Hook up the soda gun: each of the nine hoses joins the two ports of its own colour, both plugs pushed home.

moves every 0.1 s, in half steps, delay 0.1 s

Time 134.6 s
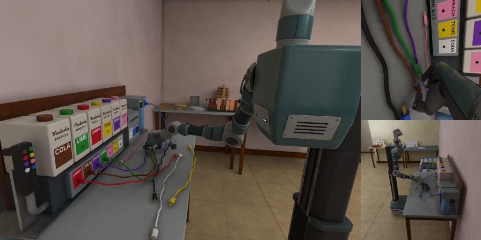C514 R462619526482578560404499472017t517525606i517569608m506543574r490540566l479539560e566571470

hold
hold
hold
R503502497t500505500i500495500
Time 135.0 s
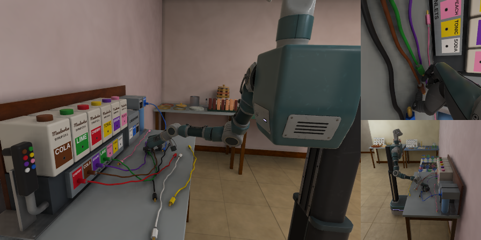C514 R462620526482578560404499472017t517525606i517569608m506543574r490540566l479539560e565571470

hold
R501502497i501495500
Ri501495500
Ri501495500
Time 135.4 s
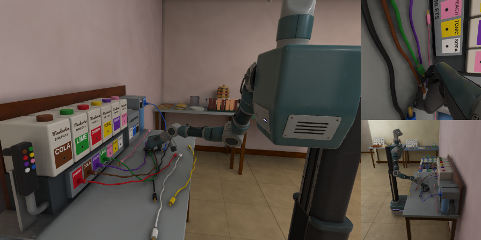C514 R461621526482578560404499472009t517530606i518564608m506543574r490540566l479539560e565571470

Rt500502500i500495500
Rt500503500i500495500
Rt501504500i501495500
Rt501502500i501495500
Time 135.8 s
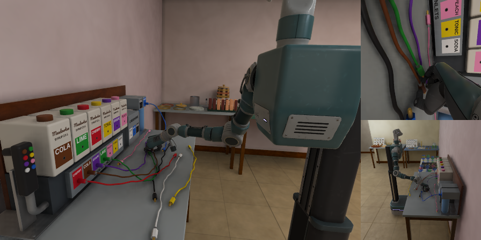C514 R461621526482578560404499472005t517532606i518560608m507543574r490540566l479539560e565571470

Rt501503498i501496498
Rt501510494i502490493m500500497r500500497l500500498
Rt502518490i503484489
Rt502519490i504482488m500500497r500500497l501500497
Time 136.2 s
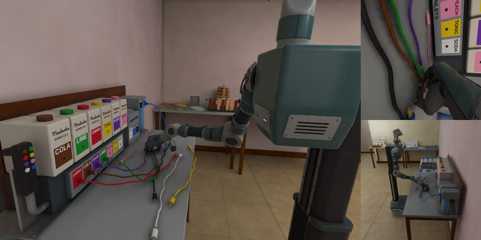C514 R461621526482578560404499472003t518533606i518559608m507543572r490540565l479539558e565571470

Rt502520489i504480488m500500497r500500497
Rm500500497r500500497l501501497
Rm500500497r500500497
R504500499m500500497r500500497l500500498
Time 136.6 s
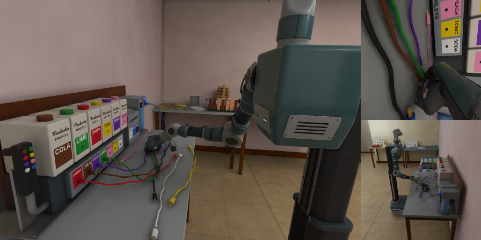C514 R461620526482578560404499472003t518533606i518559608m507543568r490540561l479540555e565571470

R504488499m500500497r500501497l500500498
R503472497
R498448490504498500500t502518489i504482487m500500497r500501498l500501498
R497432480506494500500t501514492i503486490r500501498l500501498
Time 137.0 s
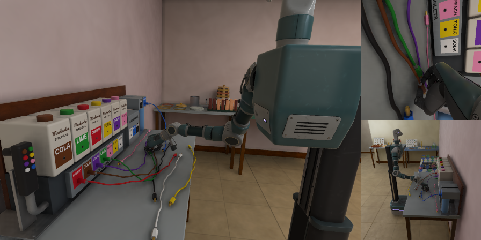C514 R461615526482577561404500472003t518533607i518559609m507543565r490541558l479540552e567570470

R489422459511488500500t500509495i502490494m500501498
R483420438517480500500r499501499l500501499e510498505
R478424427519478499500m500502499r499501499
R478424427521478498500r499502499
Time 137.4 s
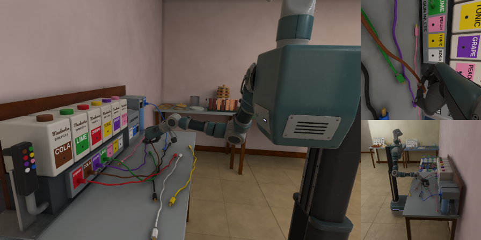C514 R458600516475571565408503461004t517533606i518559609m507544563r490542556l478541551e569570472

R478424427521476498500
R478424427519476499500
R478424427519478499500t502511495i503488493
R478424427519478499500t501508496i502489494
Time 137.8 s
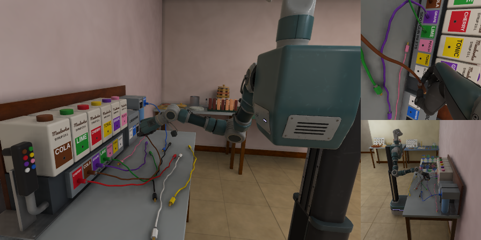C514 R452581499462560570417512445004t517533606i519559609m507545562r490543556l478542551e568567475

R478426427522476500500e475486514
R478426427522476500500t501509495i500489493e470484511
R480424426519478499500e463480514
R480428426518478497500t502512494i503487492e456478513
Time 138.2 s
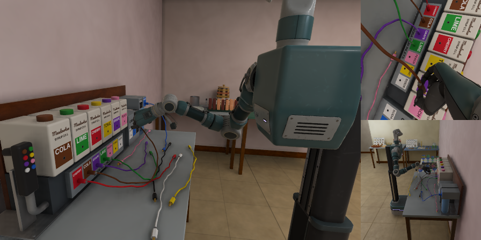C514 R447567485451550572426520436004t517533607i518559609m507545562r490543556l478542551e561563478

R477448417516476496500t502514492i503485490e452486503
R477470406512478493500t502516491i502484488e448494492
R478492399509480490500t502518490i500482487e445504480
R478508397506482489500t502517491i501483488e444510472
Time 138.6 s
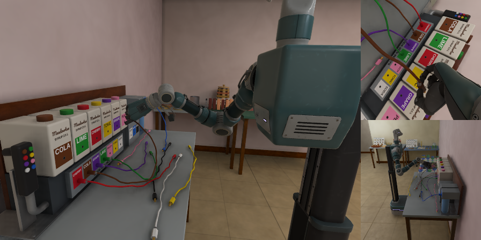C514 R441558463441545567441532426004t517533606i520559609m507545562r490543556l478542551e549562476

R478514397504482488500t502512494i501486491e444512466
R480516396504482488500t502508496i501490494m500500499l500501499e444510461
R480516396504480488500t502509496i500489493l500501500e443508458
R478514397506480487500t502508496i498490493m500499500
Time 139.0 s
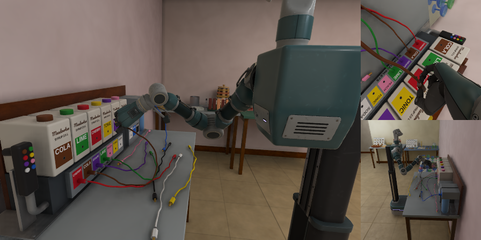C514 R436561443437547561453539421004t517533606i522559609m507545562r490543555l478542550e536564467

R478514397506482487500t502509496i499489493m500500501
R480514396504482488500i500490493
R480516396504482488500t502511494i502488492
R476516398504482488500t501510495i502489493
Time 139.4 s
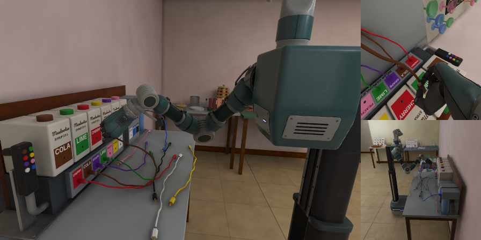C514 R431565418433552553470547417004t518533607i518559608m507545562r490543555l478543551e523564456

R466522406503484486500t501512494i503487492
R456532418503486480500t501511494i503488492e446486433
R452536441500490478500t501510495i502489493
R453534462499494481500t501512495i499487492
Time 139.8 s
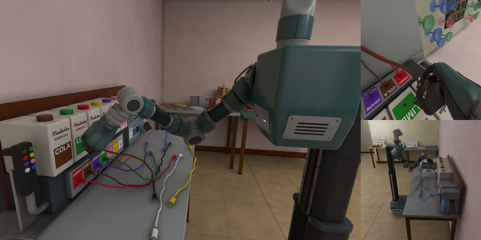C514 R421572401436560548486552416004t518533606i521559608m507545563r490543555l478543551e511561442

R464526478499496485500t502514493i500485490
R475518486498498490500t502516492i502484489l501499500
R490508491t502518489i503482487
R499500496t502517490i503483488
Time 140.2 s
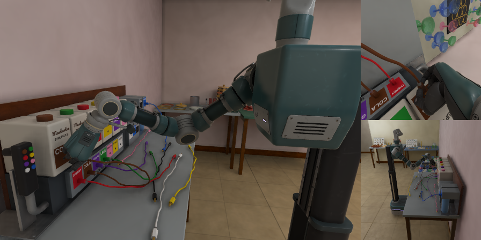C514 R415577398440565547491553415004t518533607i518559608m507545563r490543556l478542551e507558437

Rt502513493i503486491m500500499
Rt501509496i501490494l500501500
R501500497
hold
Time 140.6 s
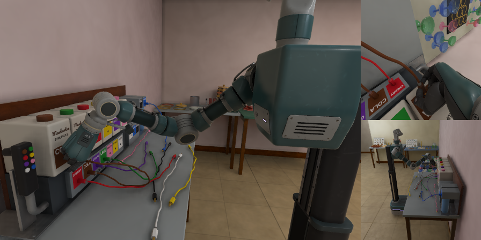C514 R415577398440565547491552415004t518533607i518559608m507545562r490543555l478542550e507558437

Rm500500501
R499498498499500496500
R497498499499502492500
R496498500499504492500
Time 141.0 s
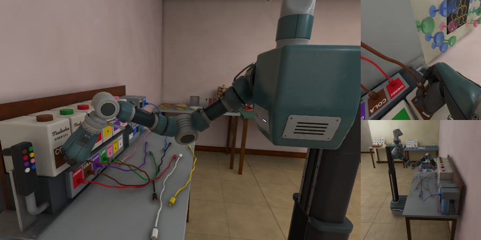C514 R415577398442567547492552415004t518533607i519559608m507545563r490543555l478543550e505557436

R496498500499504492500
R494498500498502494500
R491500499
R491500499
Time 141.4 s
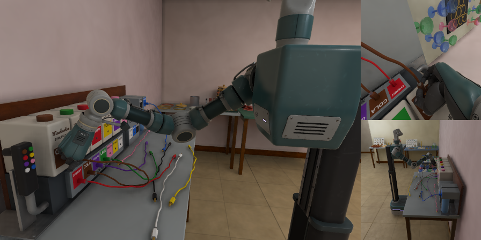C514 R413577398446570547493552415004t518533607i519559608m507545563r490543555l478543550e503555434

R493496498501496508500
R495494498502490516500
R495494498503488518500
R495494498503490518500t500510495i502489493l501499500
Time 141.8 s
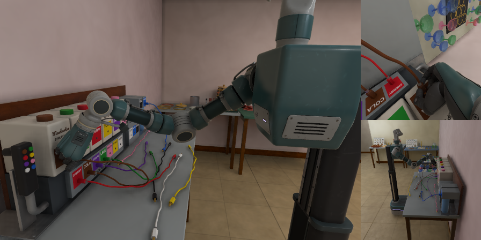C514 R411576398439565545493552415004t519533607i519559608m507545563r490543555l478543550e505556436

R493496498503490518500t500513494i502487492
R492496501503490518500t500515492i503485490
R493498503502490516500t500517491i503483489
R496498501502492512500t501519489i504482487
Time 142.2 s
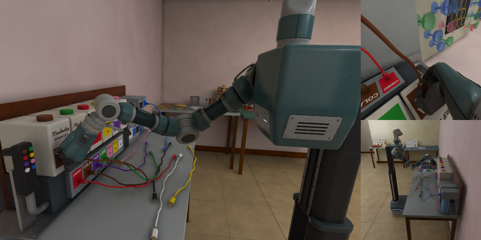C514 R409576398427555540493552415004t519533607i518559608m507545563r490543555l478542550e508559440

Rt501520488i505481486
hold
hold
hold
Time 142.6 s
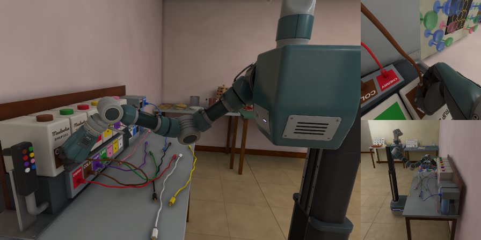C514 R409575398425553539494553415004t519533607i518559608m507545563r490543555l478542550e509559440

R494496502501500502500
R488494502500498504500
R484494504500498506500
R481494505
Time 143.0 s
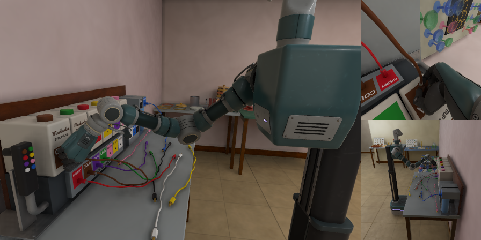C514 R409575397424552538494552415004t520533607i518559608m507545563r490543555l478542550e509559441

R481496505
R481496507501500502500
hold
R490494506
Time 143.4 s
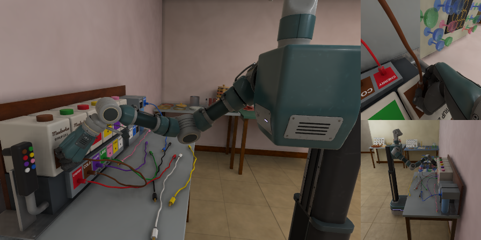C514 R406575398423551537494552415004t521533606i518559607m507545563r490543555l478542550e508558440

hold
Rt497520489
hold
R493496505t498514493i503486492
R497502503t499504498i501495498
R501506502t500499500i500501500
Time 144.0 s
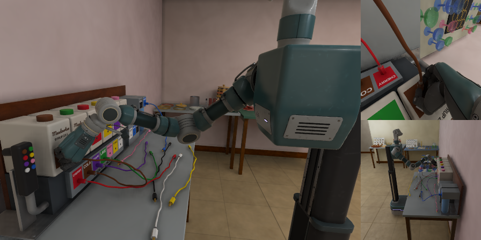C514 R406575398422551537493552415005t521533606i518559607m507545563r490543555l478542550e509559440

R503506501t500498500
R506502498t501497501i500502500
R524488489t501497500i500502500
R544474487500504500500t499494500i499507500m500499502r500499502l500499501
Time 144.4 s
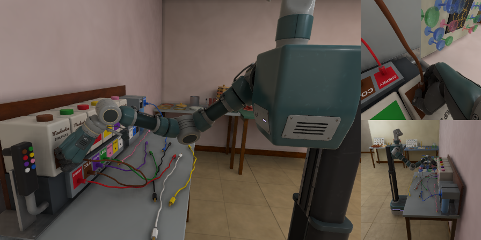C514 R408575397423551538493552415008t521530607i518561607m507545563r490543555l478542550e509559441

R562466510494512502500t498494501i499508500m500498506r500498504l500499503
R570466542489520504500t497496500m500498507r501497505l501498506
R563474570487526505500t497499500m500499507r500499506e551526545
R552482585487528505500m500500505l500500502e555524543
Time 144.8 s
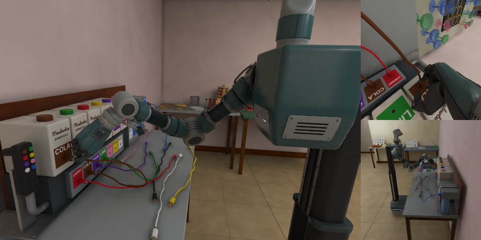C514 R422568405426552544481546413017t518524607i517569607m507543570r490540561l479539556e518564448

R547488589485530506500m500501504r500501503l500500502
R545492590485530506500r500500502l501499502
R541508591487530505500r500500502l501499503
R537524591487528505500
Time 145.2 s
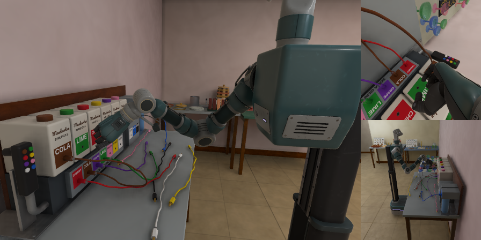C514 R433569429436555554458534416017t517524607i517569607m507544574r490541565l479539559e531568458

R532536588488528507500r500499501
R529540587488526507500e571518524
R527542588487526505500e569516518
R528542590487526505500e565510518
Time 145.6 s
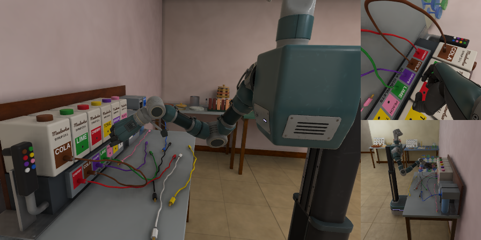C514 R438577447444558559442524422017t517524607i517569607m507544574r490540566l479539559e547571464

R530542589487526505500e561506515
R530540589487526505500
R528540590488526507500
R528542590488526507500
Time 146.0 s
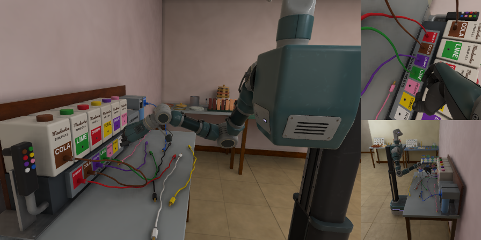C514 R445586467454563563427514433017t517524607i517569607m507544574r490540566l479539559e560572467

R530540589487526505500
R530540589489526504500
R530538589489524504500e532504499
R533536590491522504500
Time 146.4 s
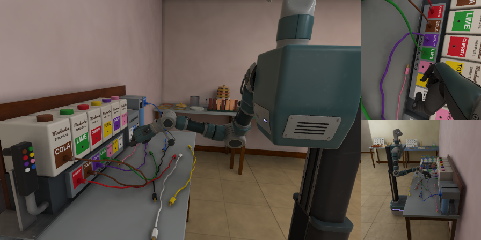C514 R451595488464568564415505447017t517524607i517569607m507544574r490540566l479539559e568573468

R534534590493518503500
R534532588495514504500
R531526576495510504500
R526520561496508501500
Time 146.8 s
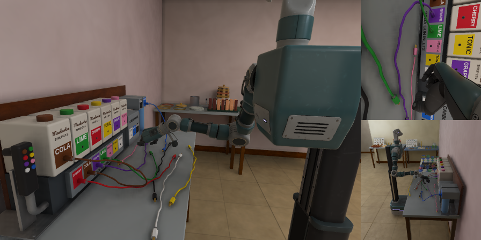C514 R459603509470570564409500458017t517524607i517569607m507544574r490540566l479539559e574570471

R518514542498506501500
R513508527
R507504512500502500500
hold
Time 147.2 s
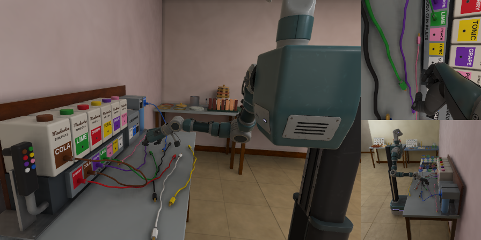C514 R461605514471571564409499460017t517524607i517569607m507544574r490540566l479539559e575568473

hold
hold
hold
R502512499496500500500
R502526499493500498500
